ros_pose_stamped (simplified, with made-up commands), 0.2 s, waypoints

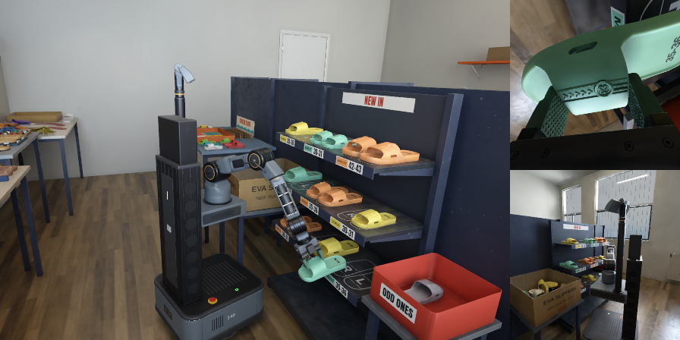R 210 -566 580, 28 -35 -89, 89 -26 38, 70. Base. Camera -833 -1420 1375, 60 75 -27, 78 -62 3
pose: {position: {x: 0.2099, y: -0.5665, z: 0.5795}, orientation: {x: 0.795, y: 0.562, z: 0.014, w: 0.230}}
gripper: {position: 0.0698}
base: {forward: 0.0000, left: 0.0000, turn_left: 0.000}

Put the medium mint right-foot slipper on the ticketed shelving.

pose: {position: {x: 0.2458, y: -0.5749, z: 0.5736}, orientation: {x: 0.796, y: 0.563, z: 0.011, w: 0.222}}
gripper: {position: 0.0602}
